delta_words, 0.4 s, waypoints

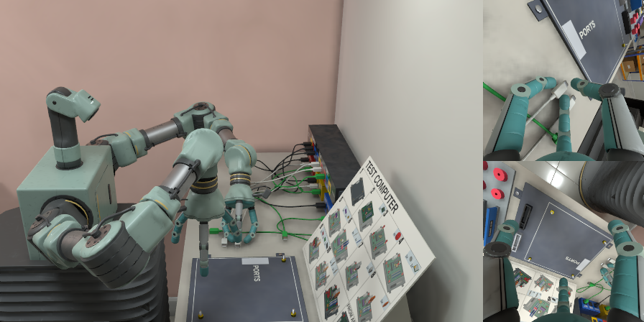R -81 641 959, 0 100 0, -2 0 100, 142, tips 0 -82 147, 71 41 147, -71 41 147. L -9 782 1222, -2 72 -69, -3 -69 -72, 27, tips 0 22 146, 20 -11 147, -18 -8 146. Base. Camera 805, 0 41 91, 100 0 0

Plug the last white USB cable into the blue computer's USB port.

R right 0 tipaway 0 L right 6 down 8 away 4 tipnear 9 open 1t500500500i500500500m499497501 B500500500
